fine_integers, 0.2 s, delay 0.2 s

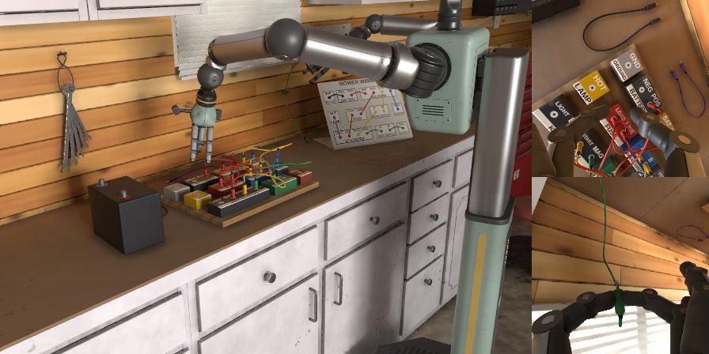R 666 -399 332, 77 23 -60, -34 94 -7, 5, tips 0 -14 128, 23 78 145, 0 9 129, -23 84 143. L 710 337 201, 30 -2 -95, 63 -74 21, 24, tips 0 21 145, 23 -103 129, 0 -20 147, -23 -103 129. Base. Camera -264 1610 658, 47 -82 -33, -87 -49 -2
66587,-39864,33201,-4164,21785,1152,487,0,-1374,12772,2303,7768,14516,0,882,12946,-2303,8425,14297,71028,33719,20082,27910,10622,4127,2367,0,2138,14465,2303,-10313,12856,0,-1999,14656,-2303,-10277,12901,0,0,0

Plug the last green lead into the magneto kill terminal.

67248,-39374,39452,-5921,16430,2946,0,0,-683,12442,2303,7794,14444,0,-383,12157,-2303,8863,13995,71055,33674,20046,27921,10622,4143,2390,0,2100,14476,2303,-10302,12844,0,-2010,14651,-2303,-10294,12934,4,19,-1
